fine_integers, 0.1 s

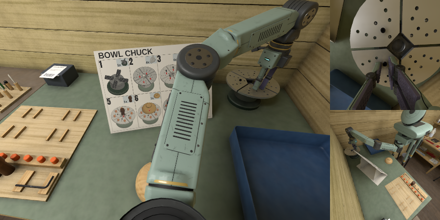R 724 -398 975, 0 0 -100, 54 -84 0, 16. Base. Head -2 45. Camera 237 -3 1331, 71 -2 -71, -3 -100 0
72403,-39769,97528,30132,8773,28,1589,0,0,0,-345,7846

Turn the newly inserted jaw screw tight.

72583,-39991,97536,26912,16188,27,1592,0,-2,0,-367,7859
